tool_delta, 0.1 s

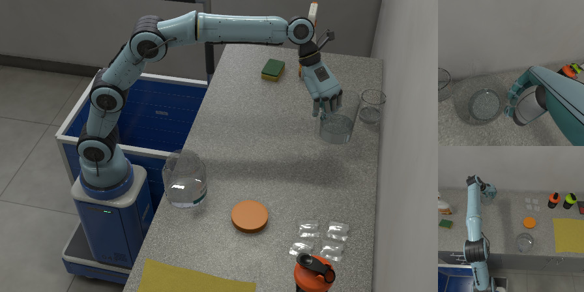R 301 1061 1237, 9 99 13, 48 7 -88, 11, tips 15 38 146, 24 70 148, 6 63 150, -14 80 145, -33 64 130. Camera 2123, -2 70 71, 100 3 0

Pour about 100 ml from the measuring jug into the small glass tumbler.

R484469499497503520489t500524492i500489496m500488494r499498499l500500500
